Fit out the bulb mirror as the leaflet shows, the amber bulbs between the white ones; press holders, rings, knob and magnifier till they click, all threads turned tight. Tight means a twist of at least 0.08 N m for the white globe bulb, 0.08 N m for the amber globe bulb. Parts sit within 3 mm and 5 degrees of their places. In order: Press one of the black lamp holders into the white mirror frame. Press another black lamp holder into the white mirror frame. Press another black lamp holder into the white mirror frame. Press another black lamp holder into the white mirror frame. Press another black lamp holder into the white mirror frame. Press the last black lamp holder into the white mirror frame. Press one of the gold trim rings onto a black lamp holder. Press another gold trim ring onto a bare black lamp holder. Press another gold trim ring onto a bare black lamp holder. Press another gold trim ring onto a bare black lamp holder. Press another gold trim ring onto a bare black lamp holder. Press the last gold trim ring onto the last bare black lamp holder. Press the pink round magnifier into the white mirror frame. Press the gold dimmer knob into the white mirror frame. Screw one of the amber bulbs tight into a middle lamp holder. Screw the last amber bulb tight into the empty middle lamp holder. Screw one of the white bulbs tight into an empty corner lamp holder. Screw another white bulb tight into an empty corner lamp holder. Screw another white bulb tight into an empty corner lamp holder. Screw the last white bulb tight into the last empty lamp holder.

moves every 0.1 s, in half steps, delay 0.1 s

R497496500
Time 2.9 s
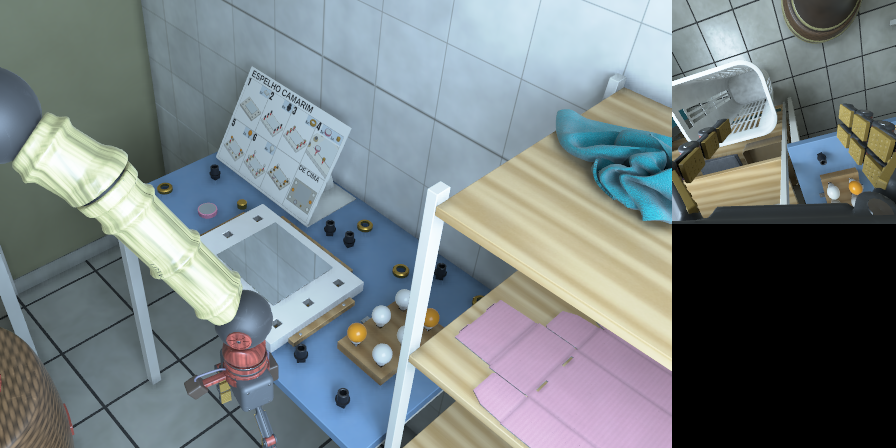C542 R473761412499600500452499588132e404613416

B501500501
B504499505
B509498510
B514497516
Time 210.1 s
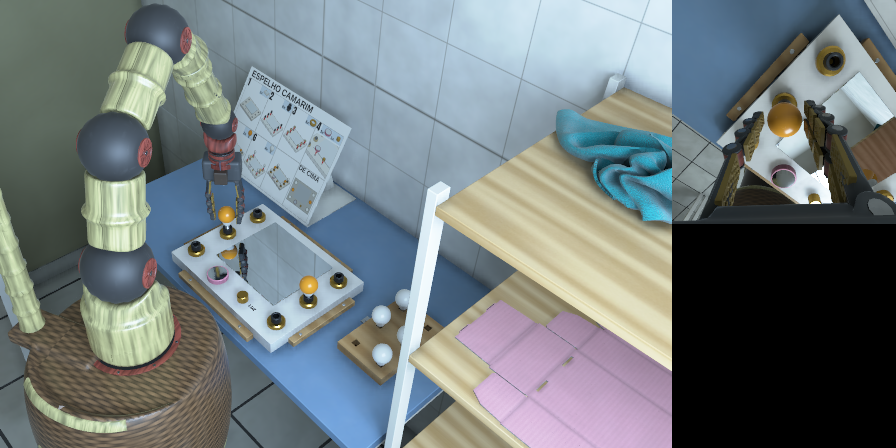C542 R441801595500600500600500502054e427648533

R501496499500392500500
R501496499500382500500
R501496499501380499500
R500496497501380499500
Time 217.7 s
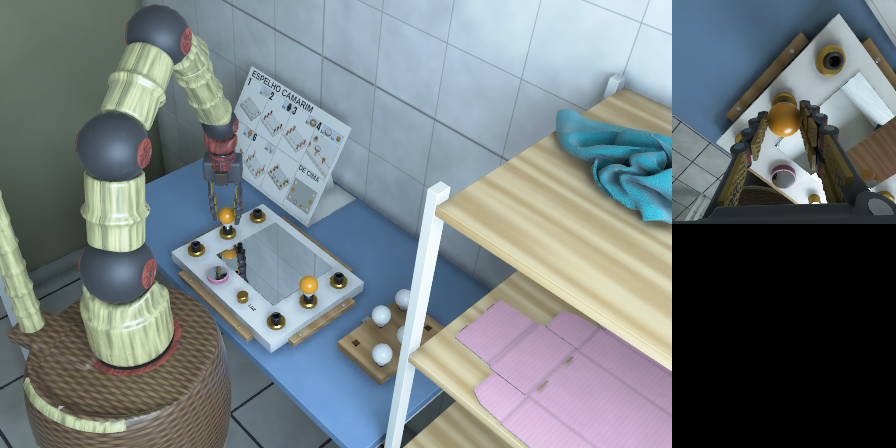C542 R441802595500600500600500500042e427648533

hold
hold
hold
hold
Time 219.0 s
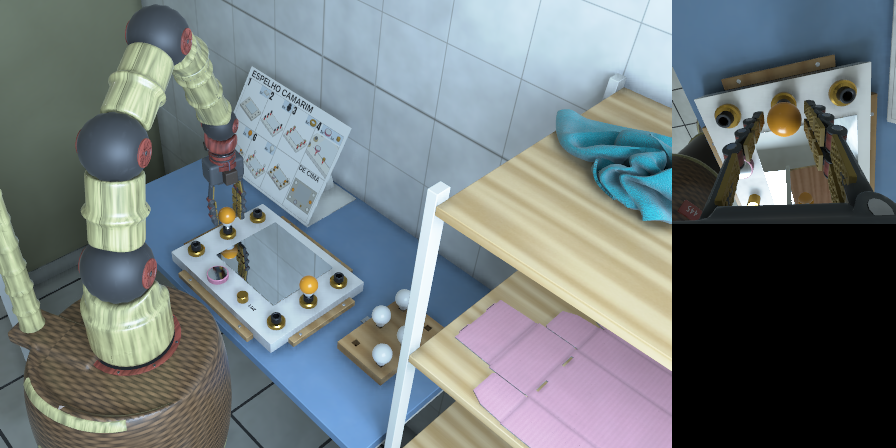C542 R441802595500600500577500564054e427648533

R501498496500380500500
R501496496500382500500
R500494497500382500500
R501496499501380499500
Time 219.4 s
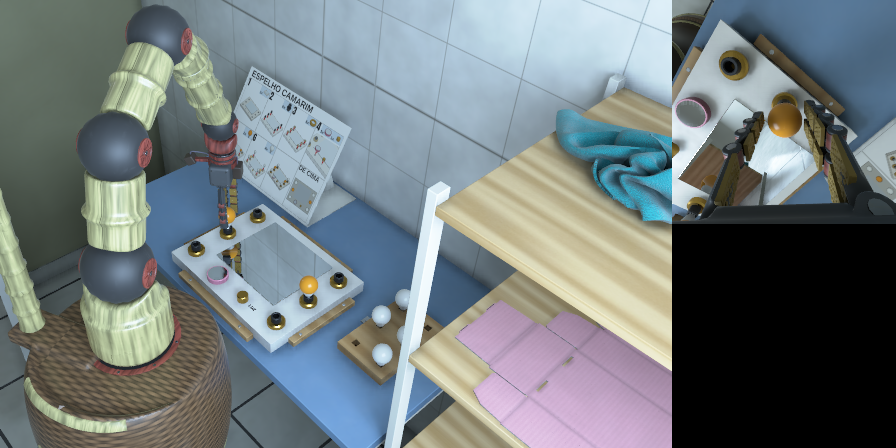C542 R441802595500600500498500600054e427648533

R501496499501380499500
R501496496499382499500
R501496499499382499500
R501498499500380500500
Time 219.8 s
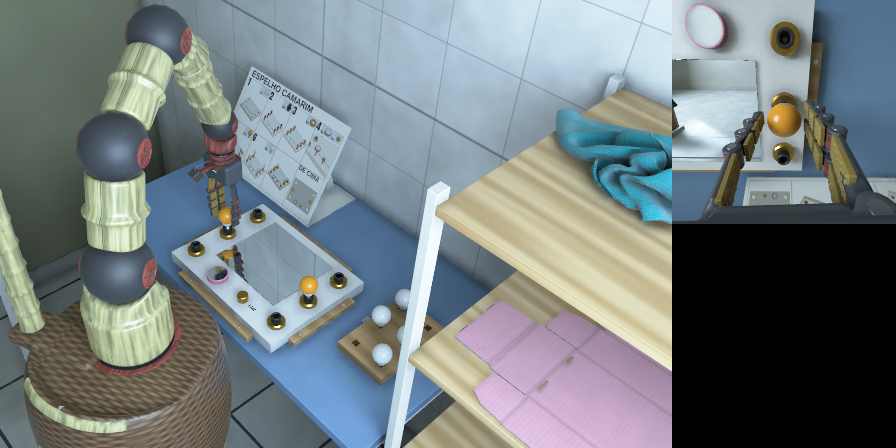C542 R441801595500600500421500561054e427648533

R500498497500380500500
R501496496501382499500
R501496496501382499500
R500496497500382500500
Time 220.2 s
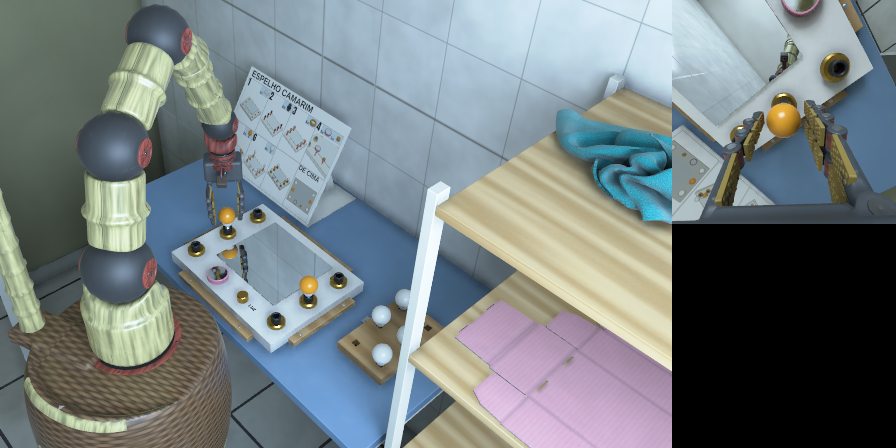C542 R441802595500600500403500476054e427648533

R501498499499380499500
R501498499501380499500
R500498497501382499500
R501496496500382500500
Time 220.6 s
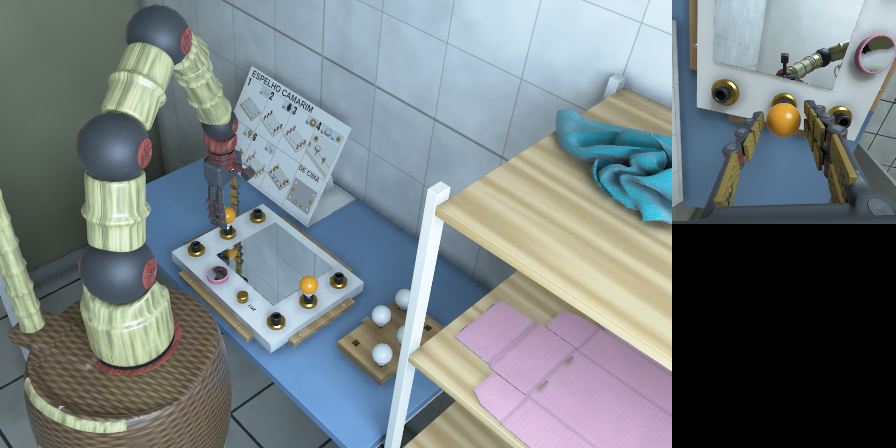C542 R441802595500600500458500409054e427648533

R501496499500380500500
R501496499501380499500
R500496497501382499500
R500496497499382499500
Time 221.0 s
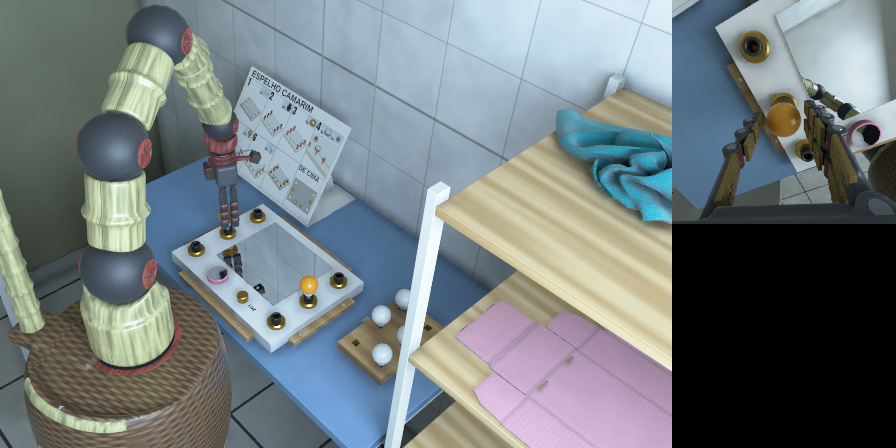C542 R441802595500600500554500416054e427648533

R501496499499408499500
R501498499500454500500
Re505498510
R501496496
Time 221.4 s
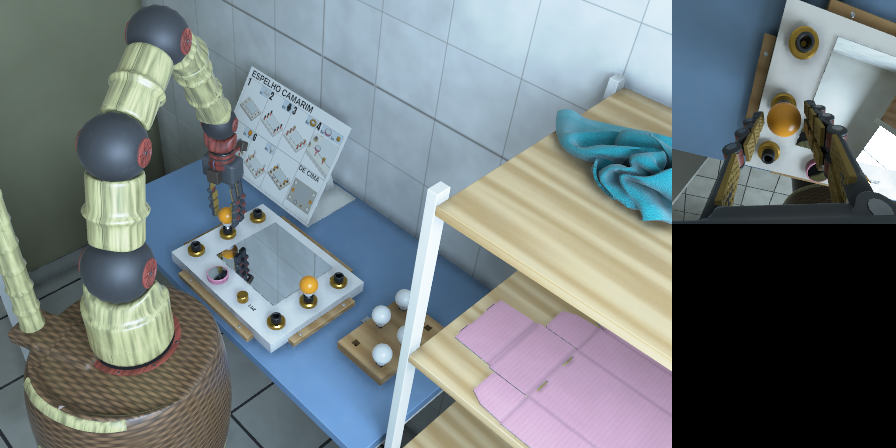C542 R441802595500600500589500455054e427648534

hold
hold
R500496497500500500485
hold
hold
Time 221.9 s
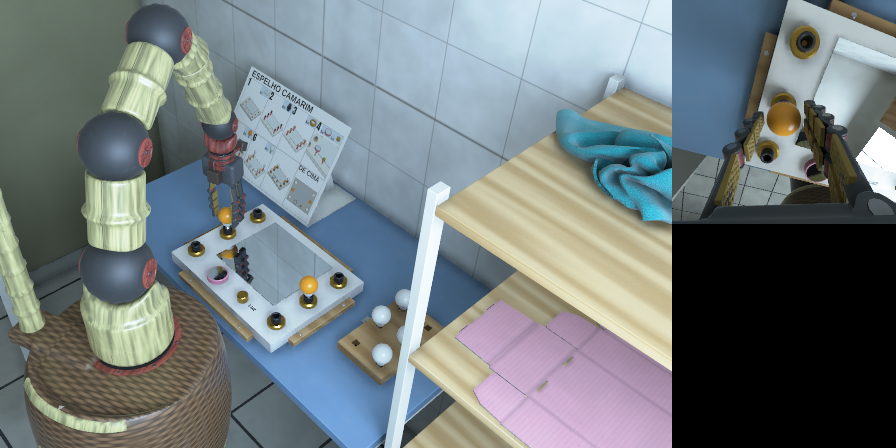C542 R441801595500600499589500455054e427648534

hold
hold
hold
R503498497501528501500
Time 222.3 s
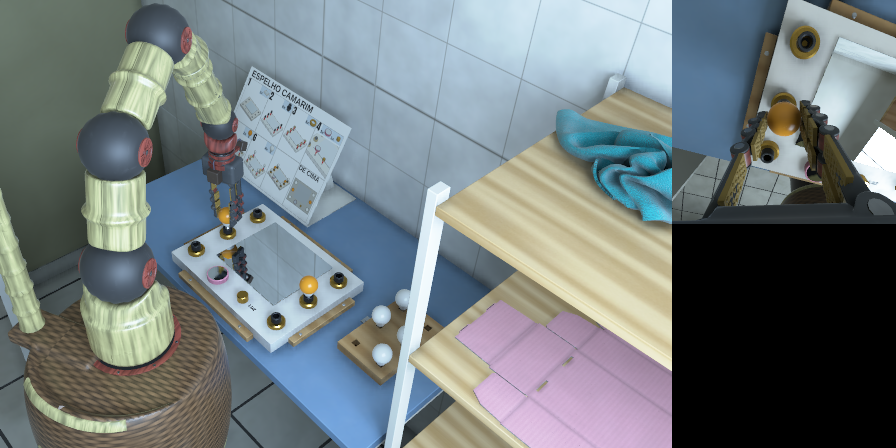C542 R441801595500600499589500455042e427648534

R503500497501576501500
R503500497500608500500
R500500497500618500500
R501500496501620501500
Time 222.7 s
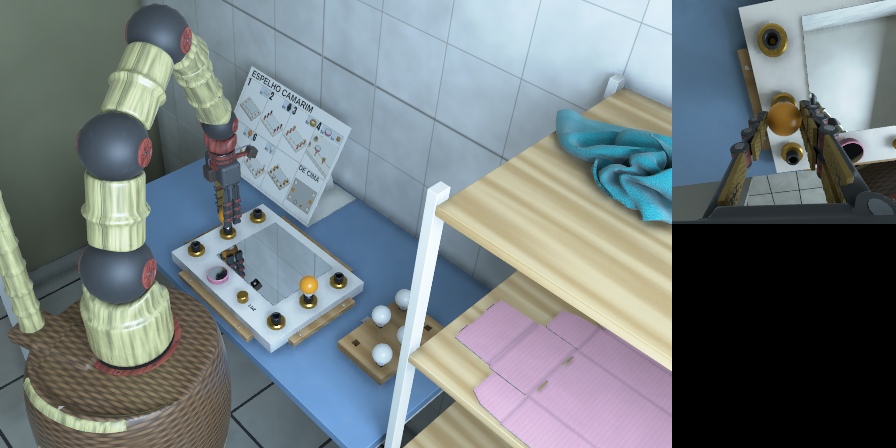C542 R441801595500600500549500413042e427648534

R503500497501620501500
R503500497501620501500
R501500496500620500500
R501500496499620501500
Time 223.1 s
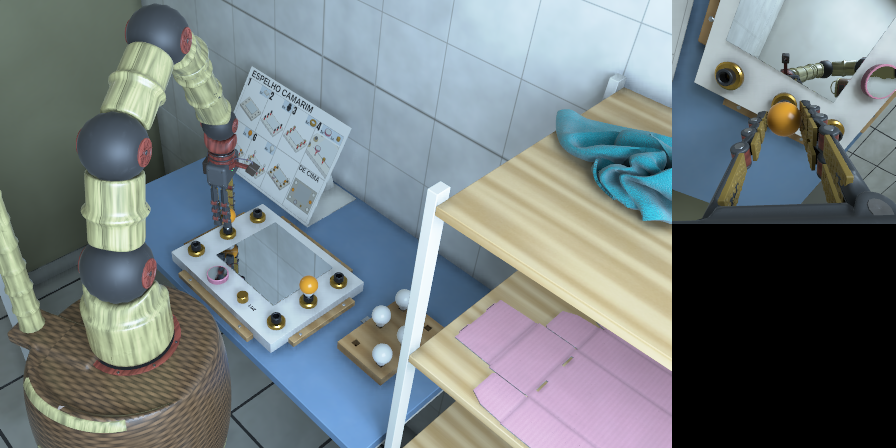C542 R441802595500600500463500407042e427648534

R501500496500618503500
R501500496501618501500
R501500496500620500500
R501500496500620500500
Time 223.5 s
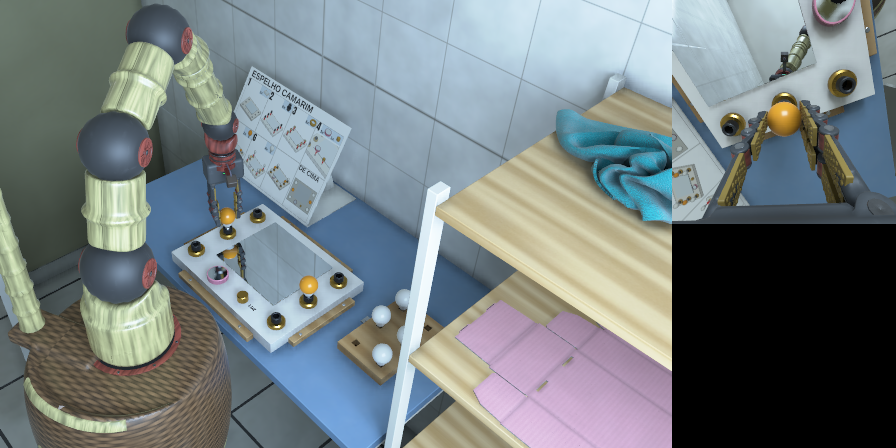C542 R441802595500600500404500471042e427648534

R501500496501620501500
R501500496501620501500
R501500496499620501500
R500500497499618501500
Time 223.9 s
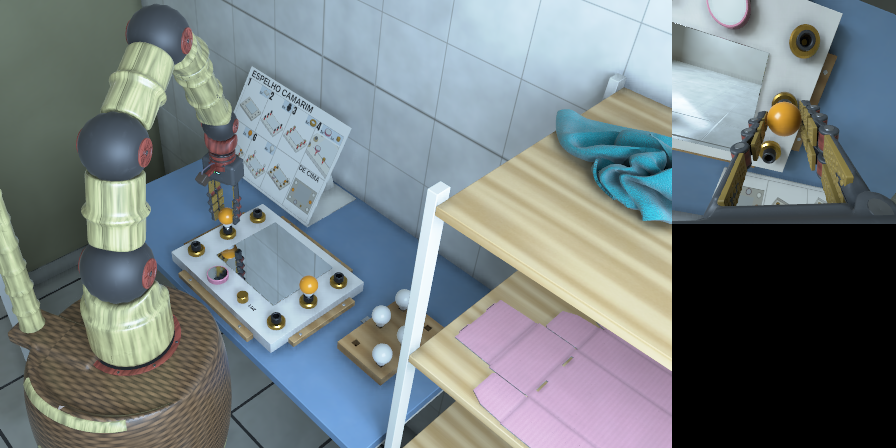C542 R441802595500600500418500557042e427648534

R500500497501618501500
R500500497501620501500
R500500497501620501500
R500500497501620501500
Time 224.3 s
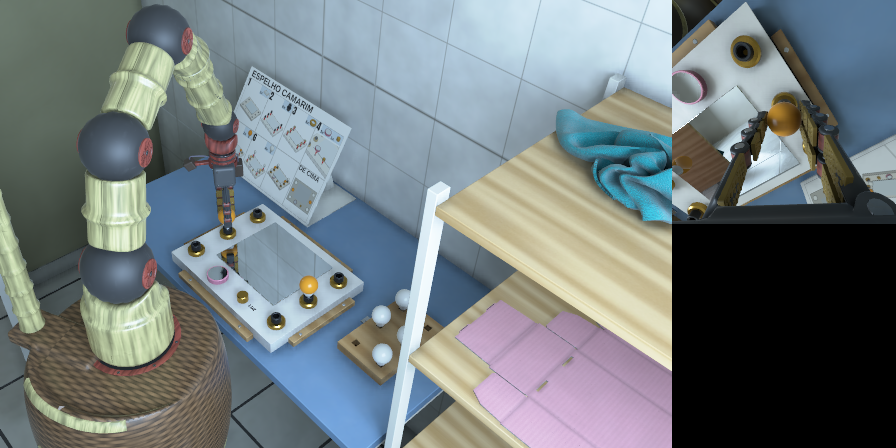C542 R441802595500600500493500600042e427648534

R500500497501620501500
R500500497501620501500
R501500499500618500500
R501500499500618500500
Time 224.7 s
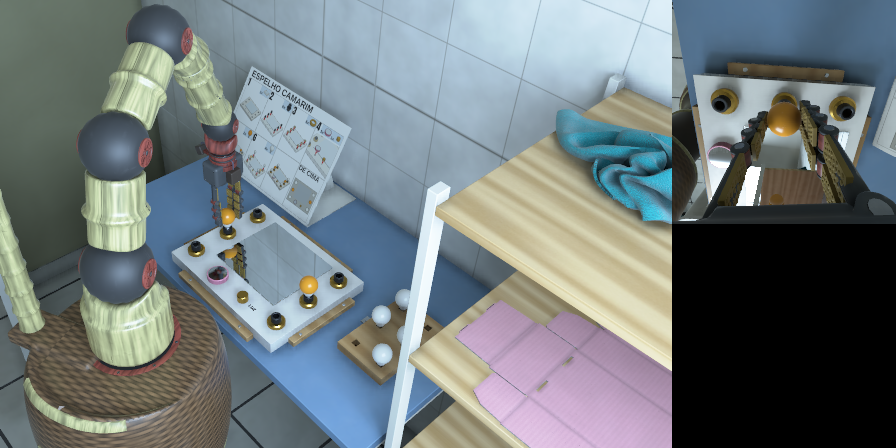C542 R441802595500600500573500568042e427648534

R501500499501620501500
R501500499503594500500
R503498497501546499500
hold
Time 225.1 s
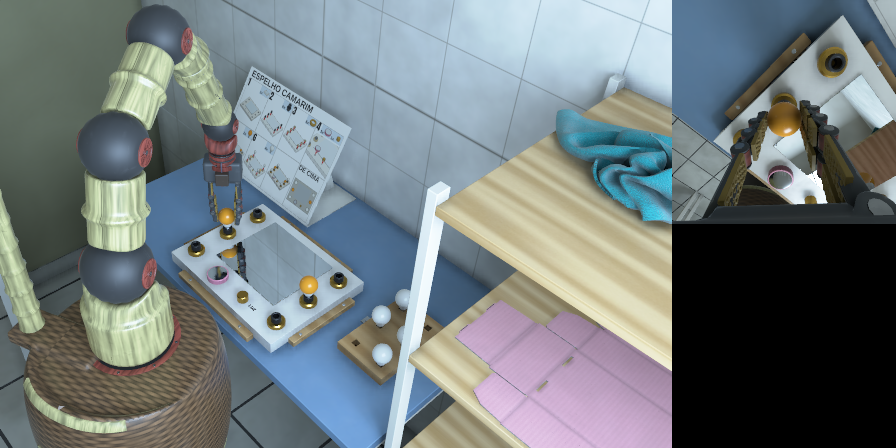C542 R441802595500600500600500499042e427648534

hold
R503498497500498500512
hold
hold
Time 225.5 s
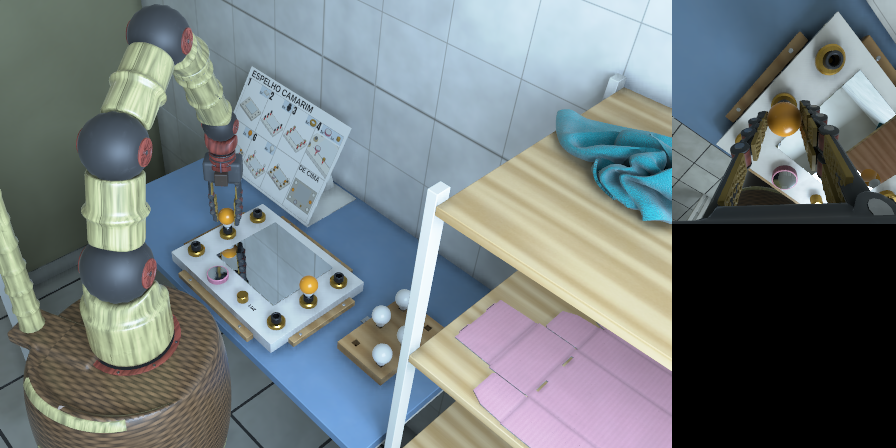C542 R441802595499600500600501499042e427648534

hold
hold
hold
R500496497500492500500
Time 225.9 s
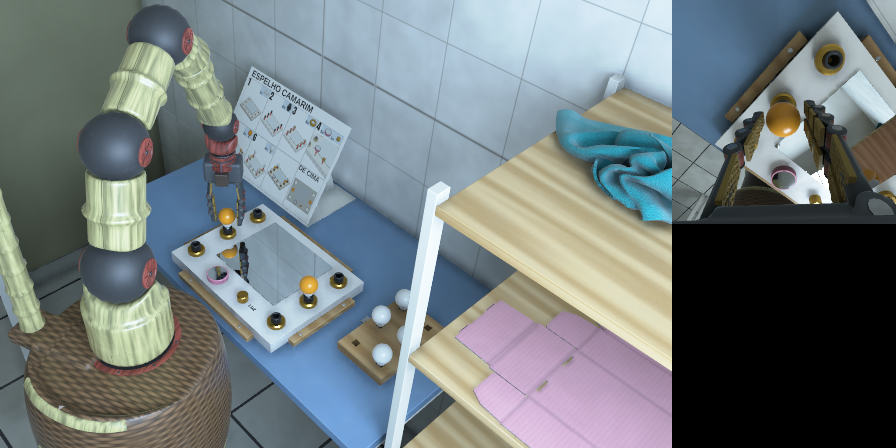C542 R441802595500600500600500499054e427648534

R500496497500450500500
R500496497501406499500
R501496499501384499500
R501496499500380500500
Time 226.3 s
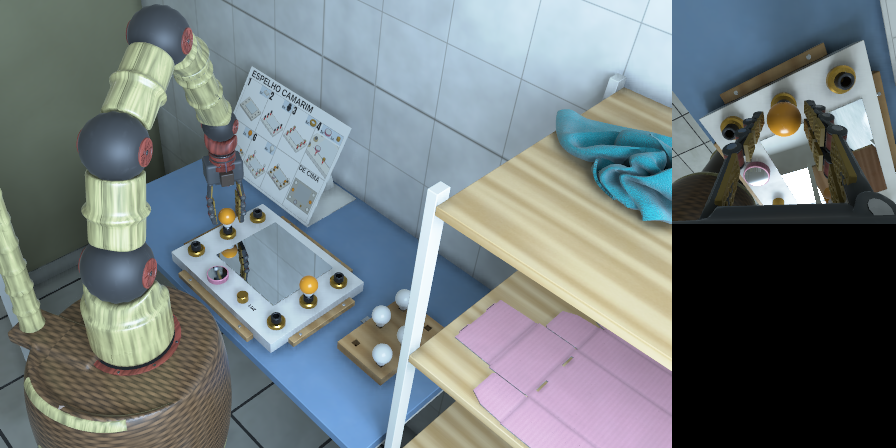C542 R441802595500600500590500544054e427648534

R501498499500380500500
R500498497500382500500
R501496496499382499500
R501494496501380499500
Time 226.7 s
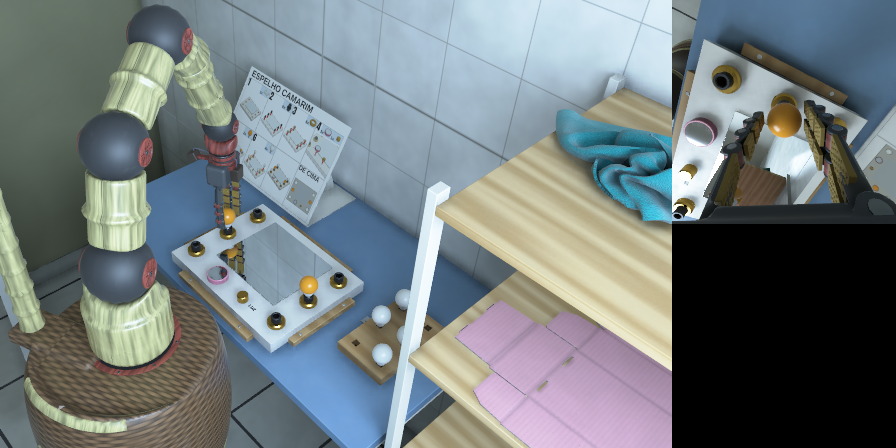C542 R441802595500600500521500598054e427648534

R501496499501380499500
R501496499500380500500
R501498499499380499500
R501496499499382499500
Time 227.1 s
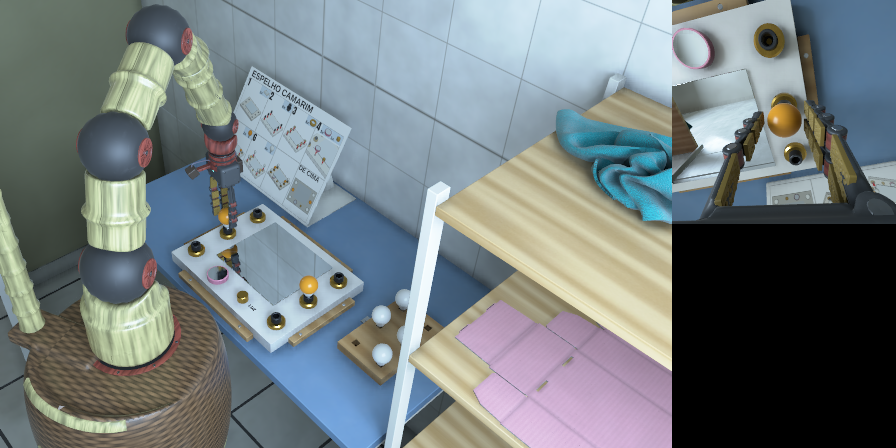C542 R441802595500600500437500577054e427648534

R501496496500382500500
R501496496500380500500
R501498496501380499500
R501496499501380499500
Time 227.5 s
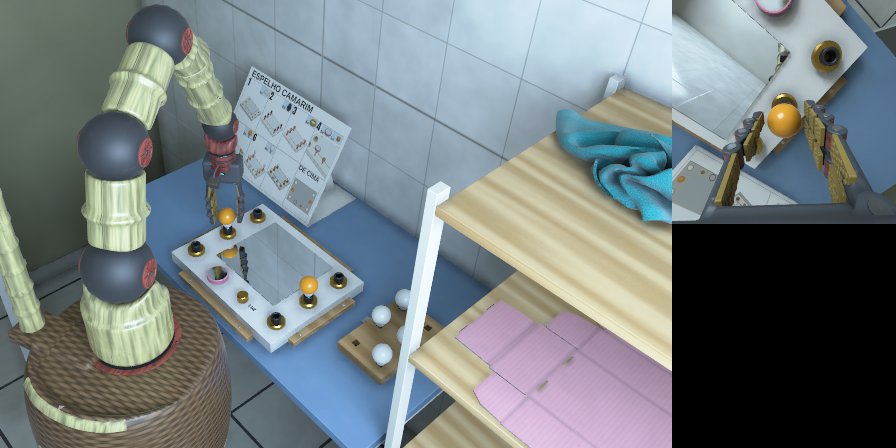C542 R441802595500600500400500499054e427648534

R500496497500380500500
R501496499500382500500
R501498499501382499500
R500498497501380499500
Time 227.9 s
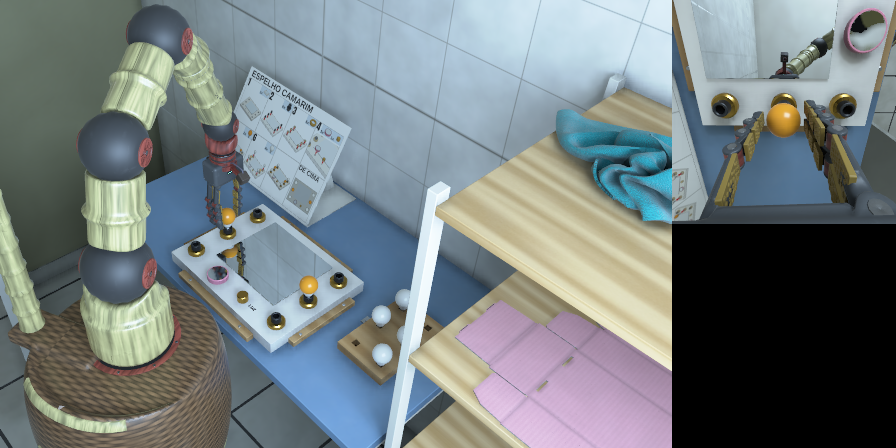C542 R441802595500600500438500421054e427648534

R500496497500380497500
R500496497500380497500
R501496499500382500500
R503498497500390500500
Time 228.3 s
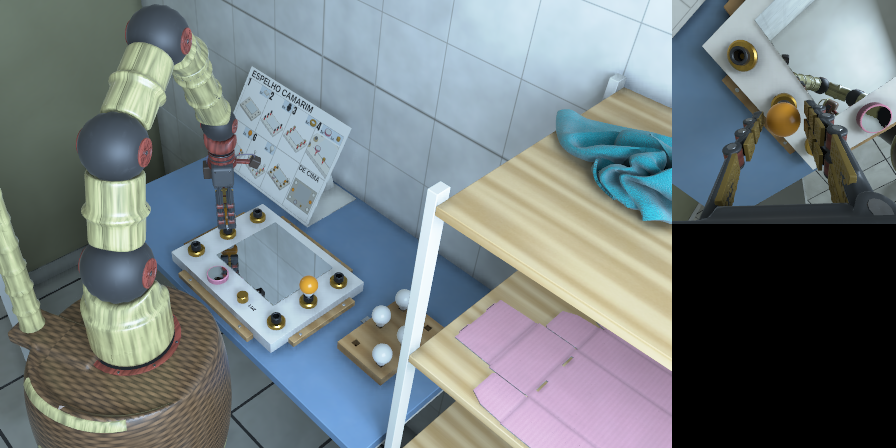C542 R441802595500600500523500403054e427648534

R503496497500430500500
R500496497500474500500
R500496497
hold
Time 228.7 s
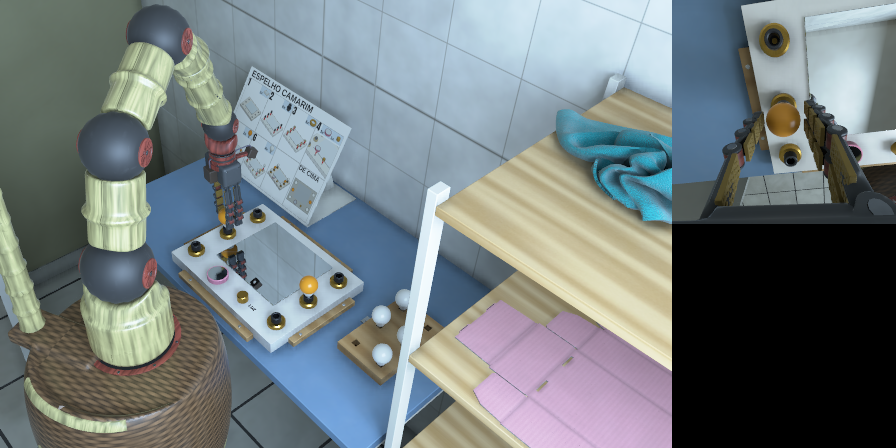C542 R441802595500600500562500421054e427648534

R500498497500502500484
hold
hold
hold
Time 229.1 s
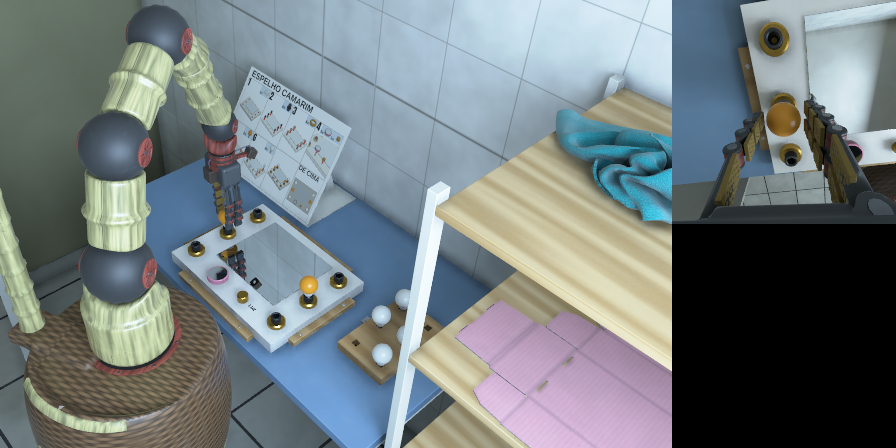C542 R441802595500600500561500421052e427648534

hold
hold
R503496497500508500500
R503498497501548501496
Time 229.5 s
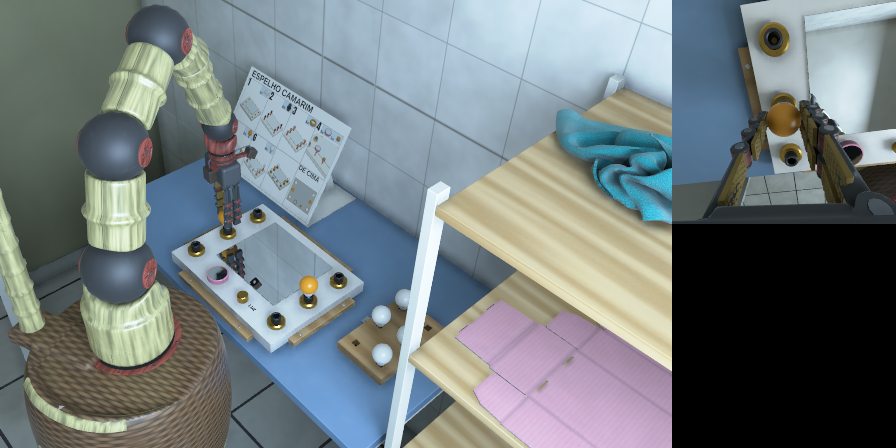C542 R441802595500600500560500420042e427648534

R501498496501592501500
R500498497500614500500
R501498499500618500500
R501498499501618501500
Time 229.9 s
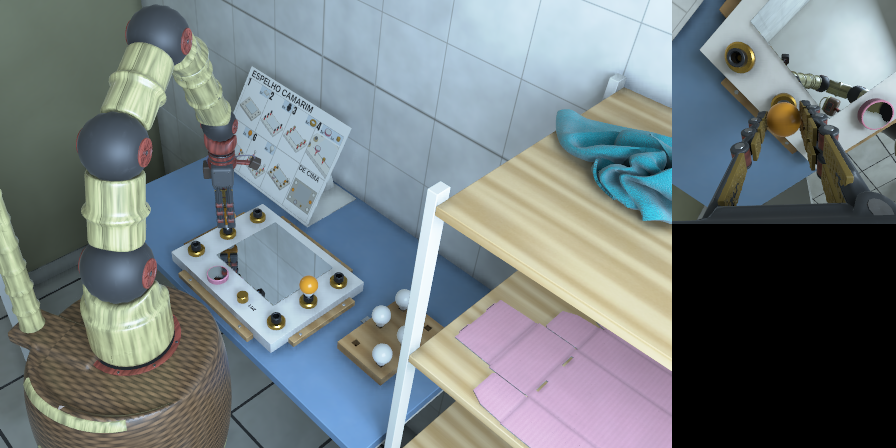C542 R441802595500600500497500400042e427648534

R503498497501618501500
R503498497501618501500
R503498497501618501500
R503498497500618500500
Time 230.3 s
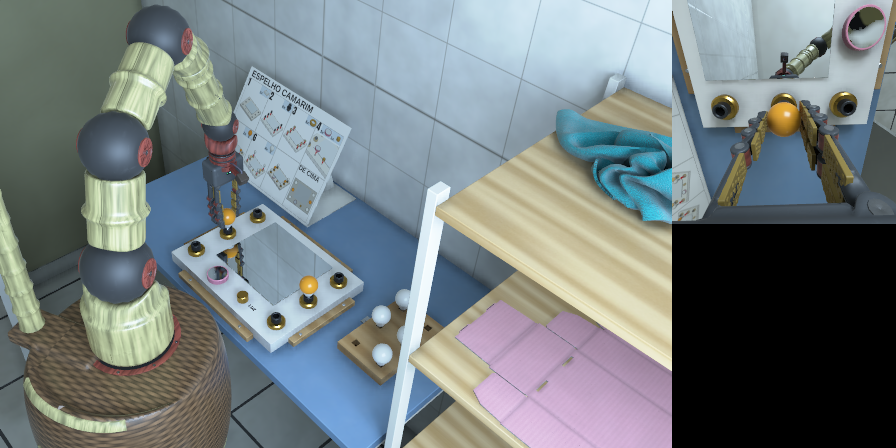C542 R441802595500600500421499439042e427648534

R501498496500618500500
R501498496500618500500
R501498496500618500500
R501500496500620500500
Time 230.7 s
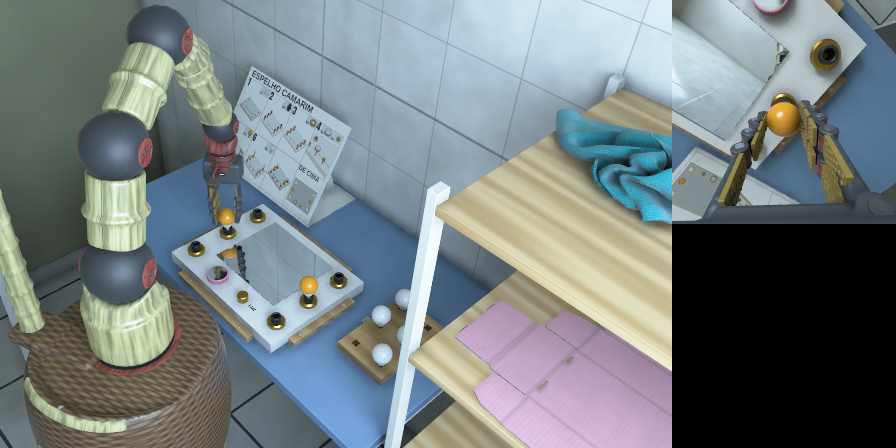C542 R441803595499600500403499523042e427648534

R501500496500620500500
R501498496500618500500
R501498496500618500500
R500498497500618500500
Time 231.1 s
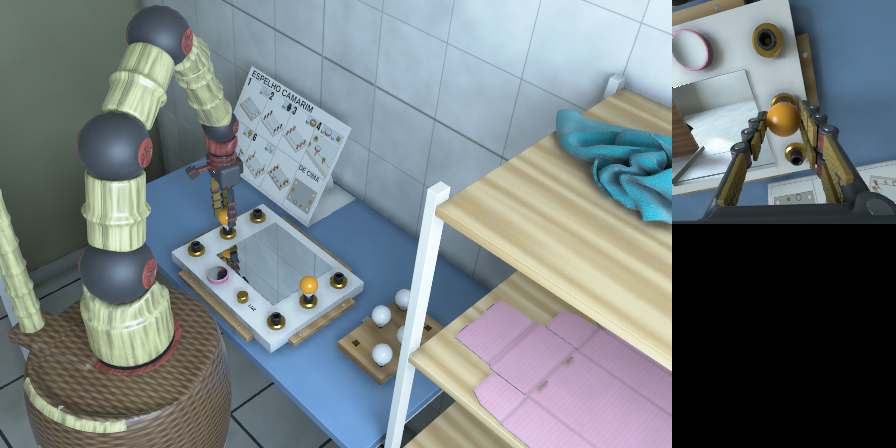C542 R441803595500600500457500590042e427648534

R500498497499618501500
R500498497500618503500
R500498497501614501500
R500498497500592500500
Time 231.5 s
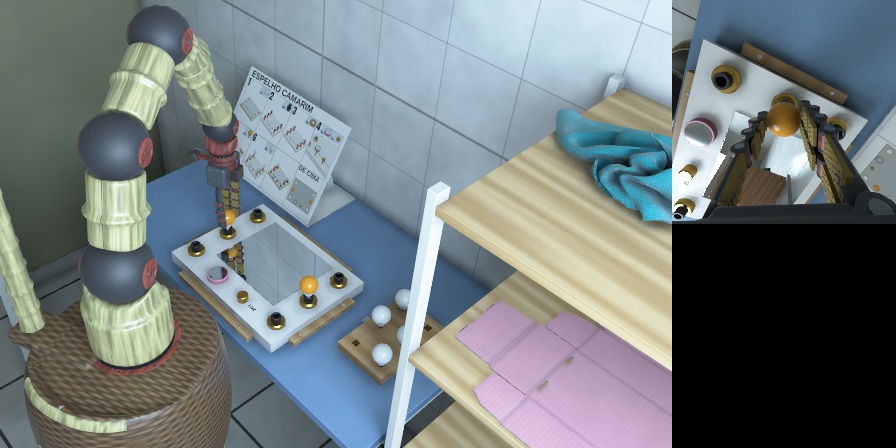C542 R441803595500600500542500591042e427649534

R501498499500568500500
R501498499500558500500
R501498499501554501500
R501498499501534501500
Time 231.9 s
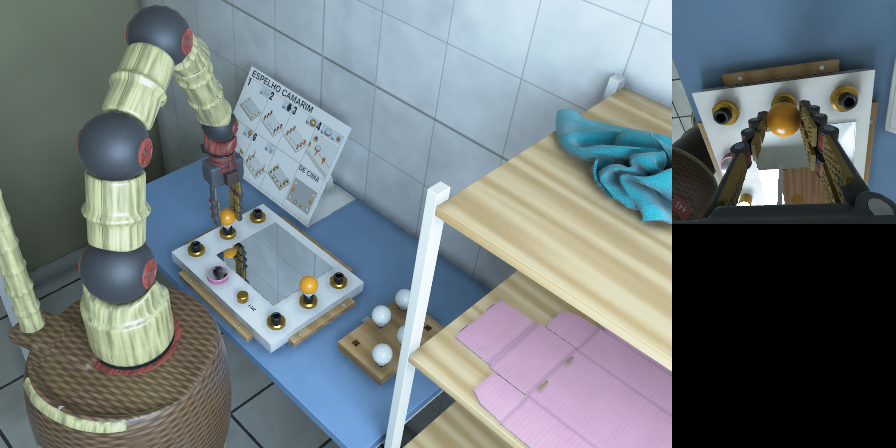C542 R441803595500600500584500554043e427649534

hold
R501498499
hold
R501498499500502500522
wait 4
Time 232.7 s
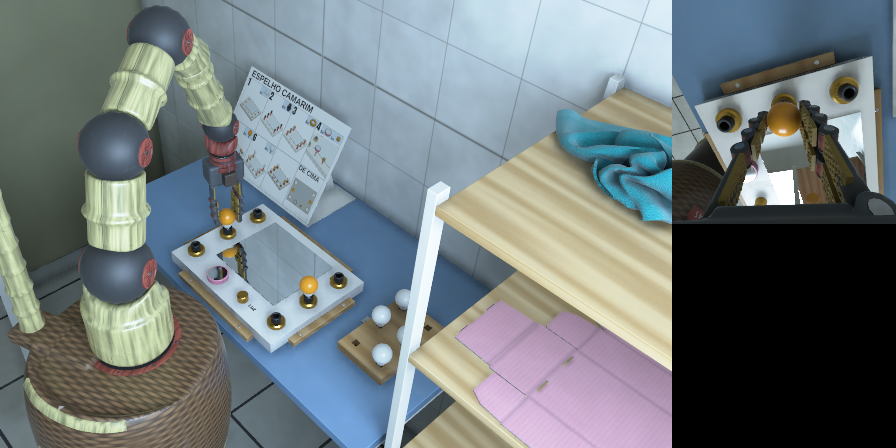C542 R441803595499600500587501550042e427649534

hold
hold
hold
hold
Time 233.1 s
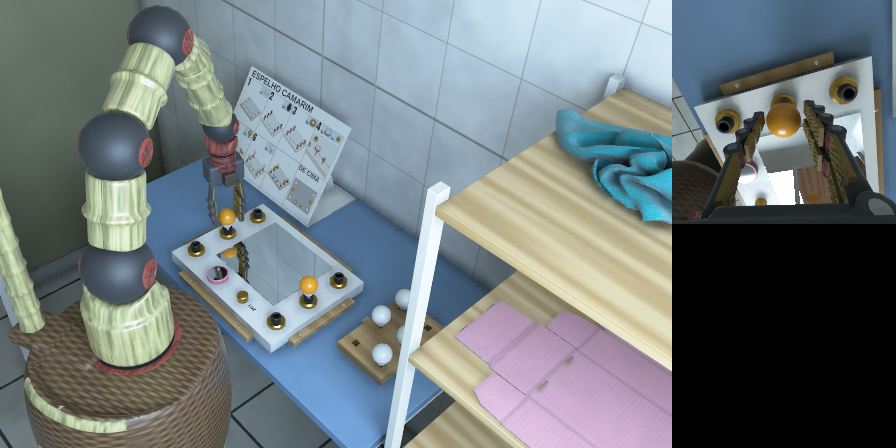C542 R441803595499600500587501549061e427649534

R501496496
hold
hold
hold
R500476497500490500500
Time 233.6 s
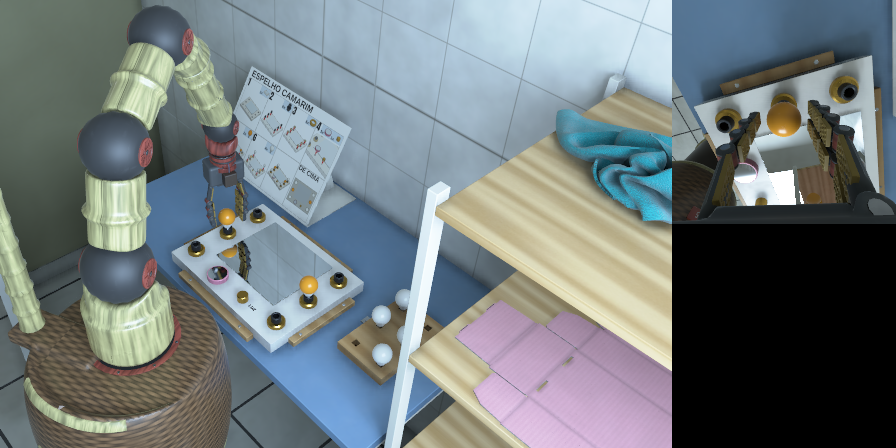C542 R441803595499600500587501549064e427649534

R501454496501480499500
R507446493501476499500
R515454484500478500500
R541464470499478501500
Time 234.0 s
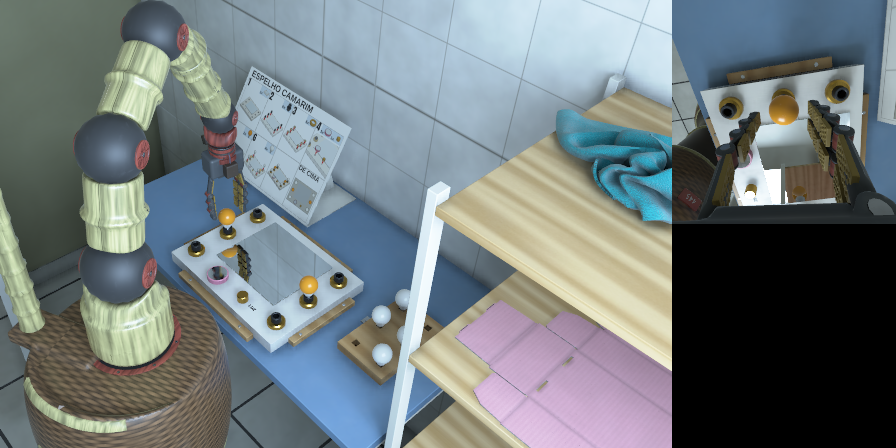C542 R442795594500600501579499561064e426644530

R569476451499478501500
R583484438499476499500
R587488434499476499500
R587490434499478499500
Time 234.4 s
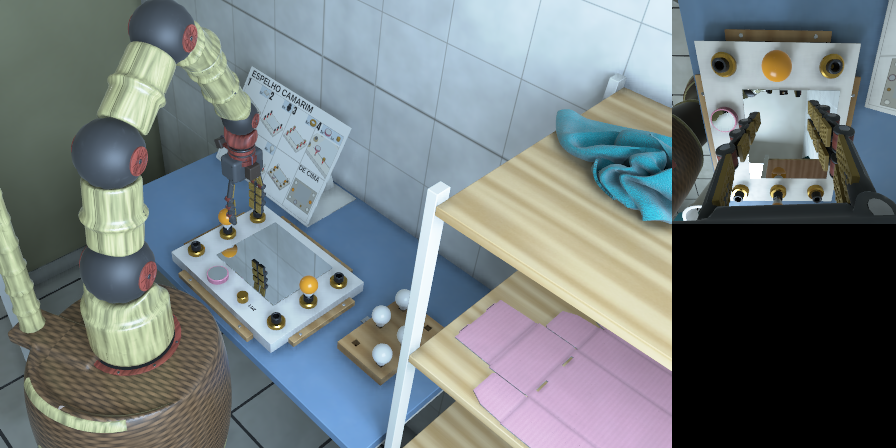C542 R456790584500600500568500574064e431640522

R589492435500478497500
R589496432500476497500
R589496432499476499500
R590496433499478499500
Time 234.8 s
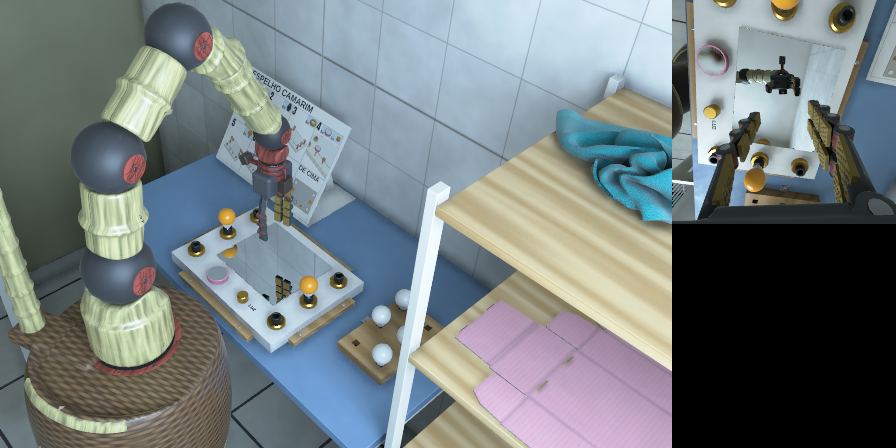C542 R475790569499600501554500584064e439638514

R590498433499478499500
R589500432497478497500
R589500432498478496500
R587500434500476497500
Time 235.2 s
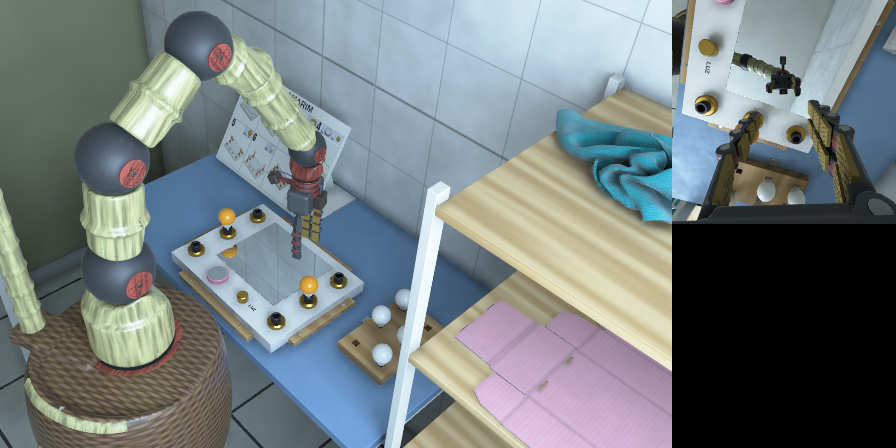C542 R494790555499600500539500592064e448638508

R589500432499476499500
R589502432497478497500
R587504434498478496500
R586506435498476496500
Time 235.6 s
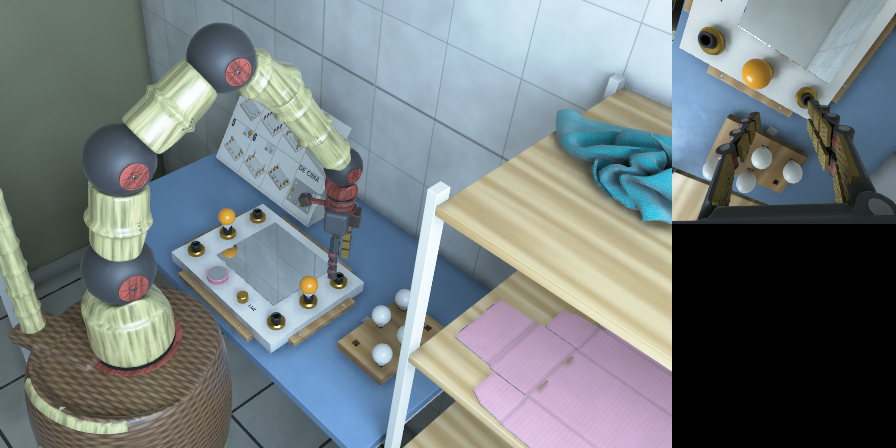C542 R513790541499600501522500597064e458640502

R586508435497476497500
R582510437499478499500
R575512441499478499500
R556516456497478497500
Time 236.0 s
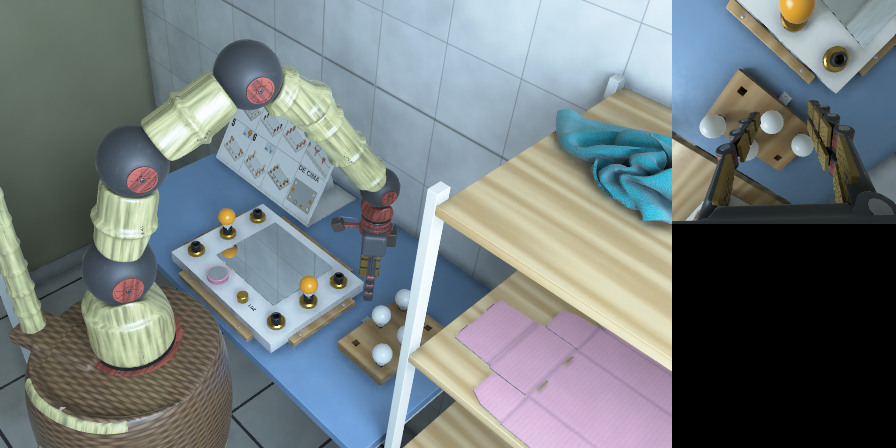C542 R531793527499600501505499600064e468644497

R536516473498478496500
R515508487500486497500
hold
hold
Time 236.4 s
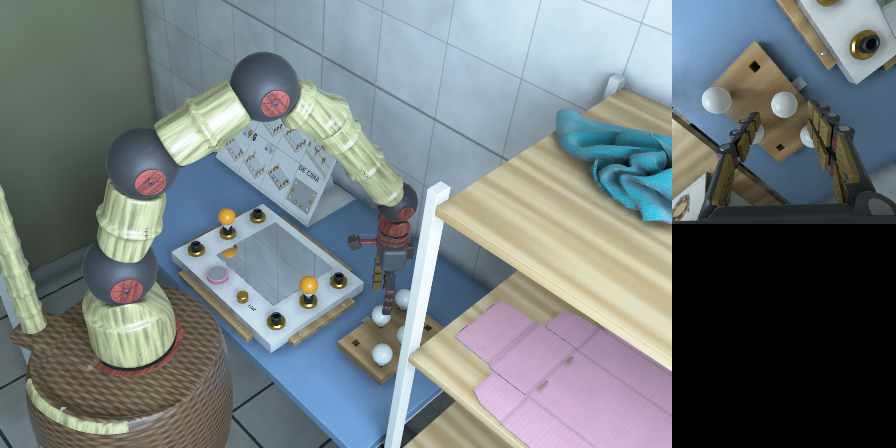C542 R538796522499600501492499600064e474648495

hold
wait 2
R497498500
R496498502
hold
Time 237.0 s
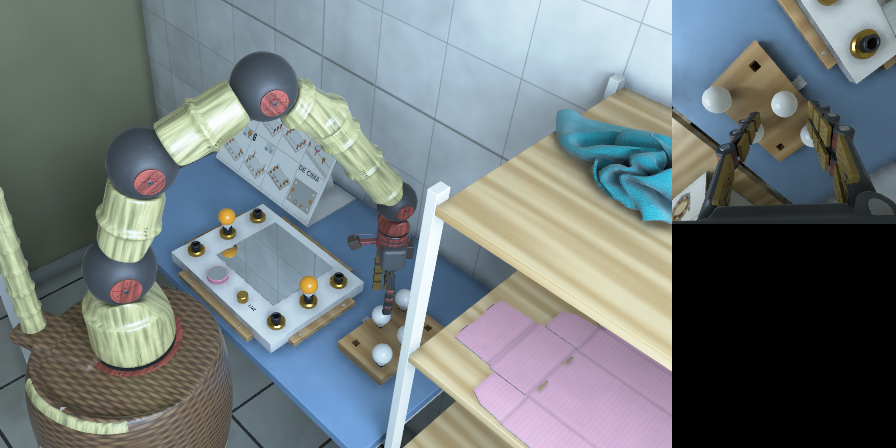C542 R538796522500600500493500600064e474648495

hold
hold
R497520500
R497544500
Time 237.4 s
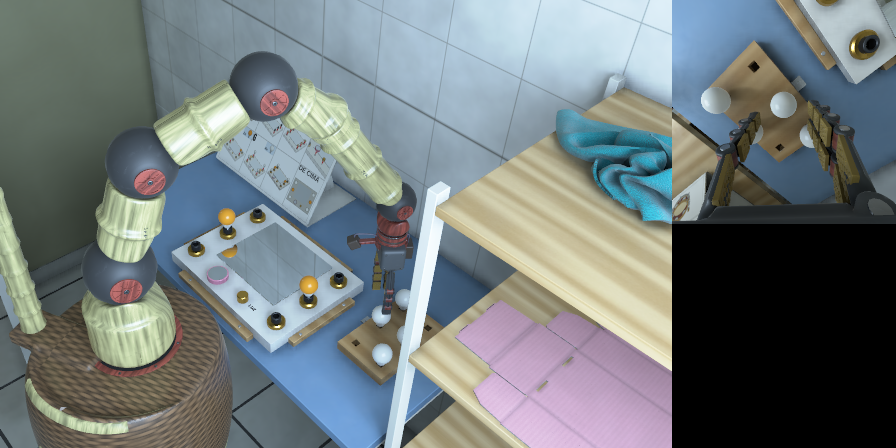C542 R538796522500600500493500600064e474648495

R496554499
R496546499
R496536499
R497526497
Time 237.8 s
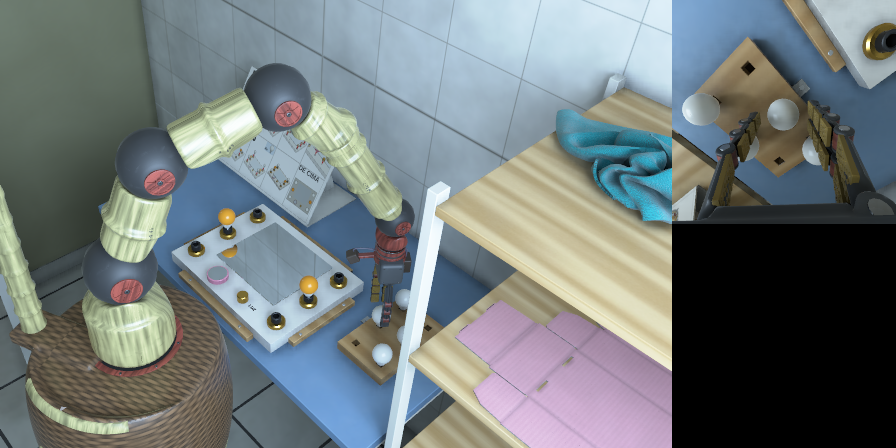C542 R538808523499600500493500600064e479654497

R499514499
hold
hold
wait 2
R496496499500500500476
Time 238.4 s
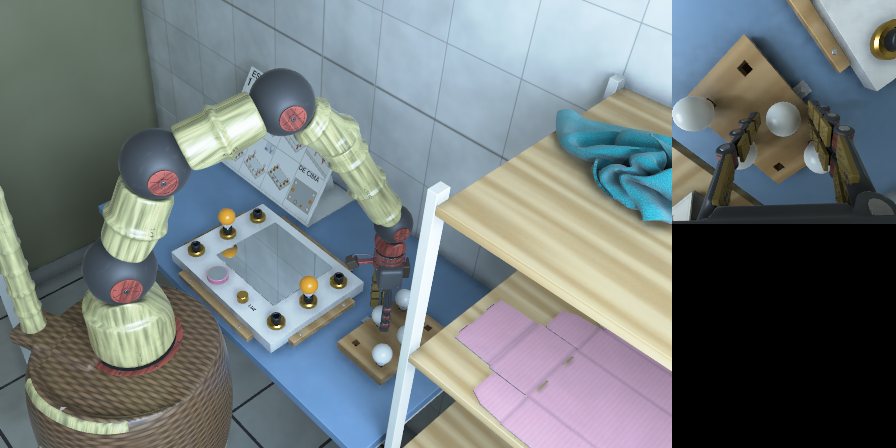C542 R538811522500600500493500600064e481656498

hold
hold
R499496499
hold
hold
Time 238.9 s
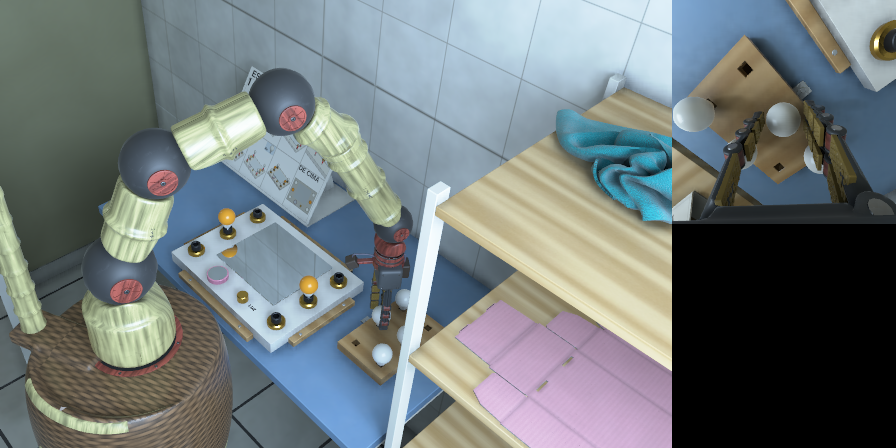C542 R538811522500600500493500600049e481656498

hold
hold
R497494500500498500500
R497476500499488499497
R496458502499478499500
